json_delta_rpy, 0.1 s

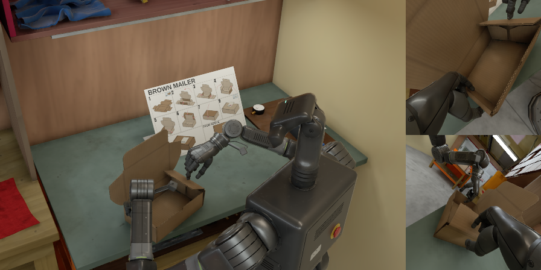R 468 -112 946, 16 37 -92, 16 91 39, 18, tips 15 23 124, 15 69 125, 6 44 75, -10 40 66, -21 39 60. L 456 139 910, -18 6 -98, -89 43 19, 28, tips 15 -17 125, 15 -76 126, 6 -44 75, -10 -40 66, -22 -39 60. Base. Camera -401 859 2097, 52 -61 -59, -75 -67 3

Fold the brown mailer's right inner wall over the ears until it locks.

{"right": {"position": {"x": -0.6, "y": 6.0, "z": -5.5}, "rotation": {"roll": 3.0, "pitch": 0.2, "yaw": 0.0}}}
